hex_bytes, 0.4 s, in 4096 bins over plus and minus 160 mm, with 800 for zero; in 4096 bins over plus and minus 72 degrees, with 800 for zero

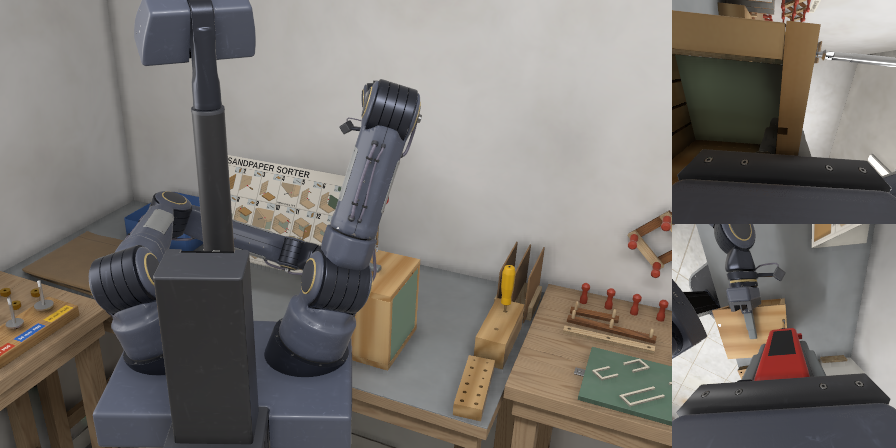R 102 657 1545, 2 100 -1, 43 0 90, 42. L 91 826 1452, 90 0 -44, 0 -100 0, 15. Base. Camera 1019, 0 43 90, 100 0 0

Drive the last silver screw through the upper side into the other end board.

8027FC8137FA8037FDB5F7FB8037FD800800800FFF800800800
